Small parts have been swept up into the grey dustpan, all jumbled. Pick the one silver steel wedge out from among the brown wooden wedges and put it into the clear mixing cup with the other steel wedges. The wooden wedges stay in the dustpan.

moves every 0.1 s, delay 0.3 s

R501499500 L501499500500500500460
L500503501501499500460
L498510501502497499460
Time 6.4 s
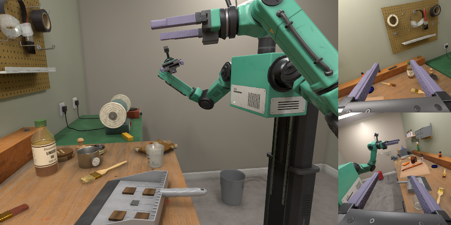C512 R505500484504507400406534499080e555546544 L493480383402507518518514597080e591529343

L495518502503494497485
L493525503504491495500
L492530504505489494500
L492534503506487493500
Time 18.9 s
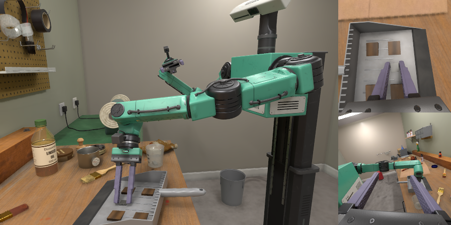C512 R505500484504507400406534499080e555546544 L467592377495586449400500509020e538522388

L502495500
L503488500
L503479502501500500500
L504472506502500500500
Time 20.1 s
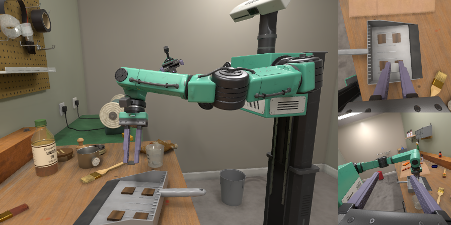C512 R505500484504507400406534499080e555546544 L473568394496593462400499510020e539515381

L516501550512500498500
L515504549511500499500
L514506543510500500500
L512507536507500500500
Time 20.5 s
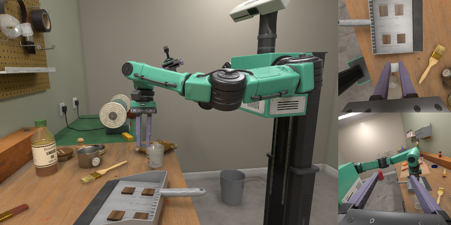C512 R505500484504507400406534499080e555546544 L479565416498598480400500509020e538516384

L510507527505500499500
L508507520e500508511
L505506513e500507510
L503503508
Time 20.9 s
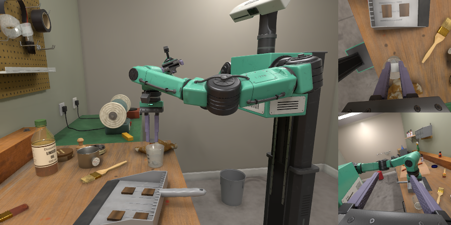C512 R505500484504507400406534499080e555546544 L485568435499600492400500509020e537520389

L503501503
L502500500
hold
hold
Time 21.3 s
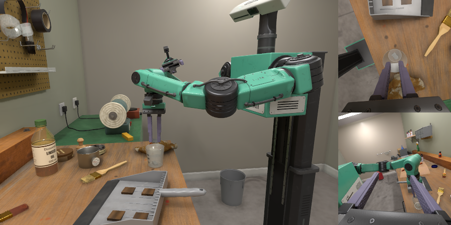C512 R505500484504507400406534499080e555546544 L486570440499600493400500509020e537522393

L501509498
L500520498
L500527498
L501529499
L501526499
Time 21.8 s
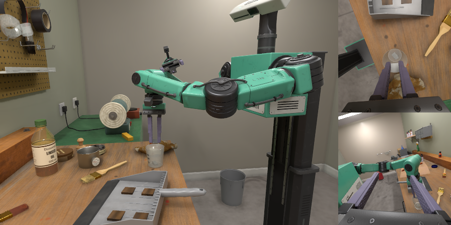C512 R505500484504507400406534499080e555546544 L486572440499600493400500509020e537523393

L501522499
L501515499
L502508499
L502503500
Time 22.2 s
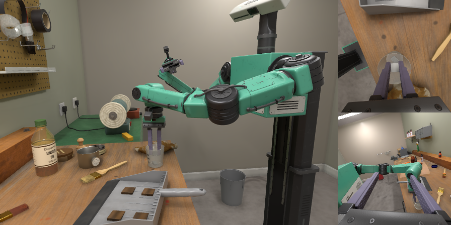C512 R505500484504507400406534499080e555546544 L486585440500600493400500509020e539528394

hold
L501499499
hold
L501499499500500501510
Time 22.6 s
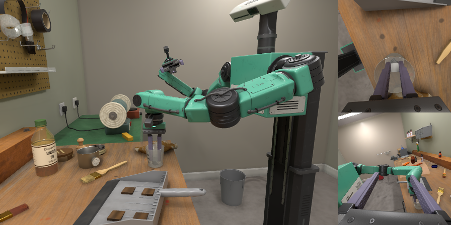C512 R505500484504507400406534499080e555546544 L486590440499600493400500509020e539530394

L502499499500500501505
hold
hold
L501498500
L501491500
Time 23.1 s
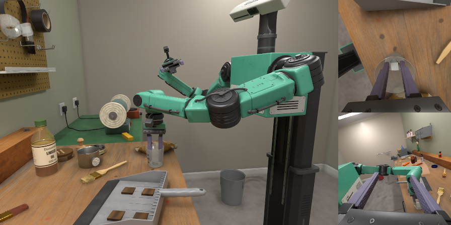C512 R505500484504507400406534499080e555546544 L486590440498600493400499509025e539530393

L501481499
L501470499
L502461499
L502457499497501500500
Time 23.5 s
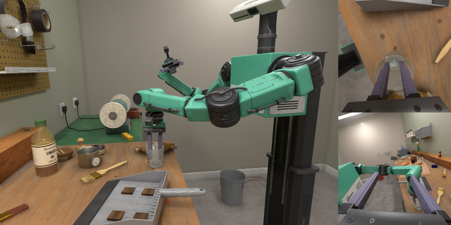C512 R505500484504507400406534499080e555546544 L486587440499600493400499509025e539529393

L501457501493501500540
L501461503490500500540e493468518
L502467504490500501540e494466519
L502475503492500501540e497473515
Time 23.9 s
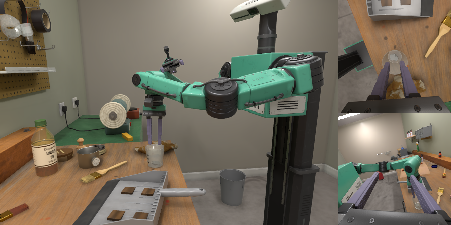C512 R505500484504507400406534499080e555546544 L486570440498600490401499510025e537522393

L502483501495500500517e499480513
L501491500
hold
L502499499
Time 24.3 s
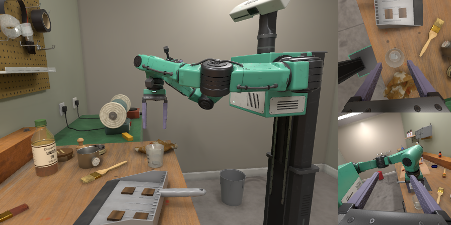C512 R505501485504507400406534499080e555546544 L486557442497597477401499510067e535509400

hold
hold
hold
hold
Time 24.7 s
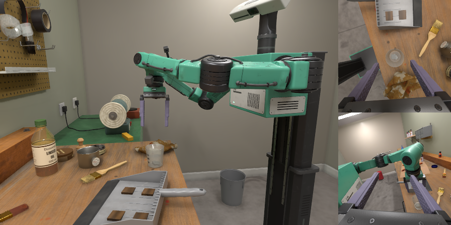C512 R505500484504507400406534499080e555546544 L486556442497597476401500510080e535507402

hold
hold
hold
hold
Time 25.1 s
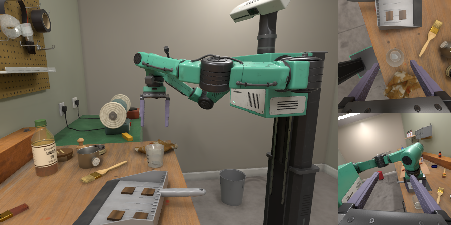C512 R505500484504507400406534499080e555546544 L486556442497597476401500510080e535507402

hold
hold
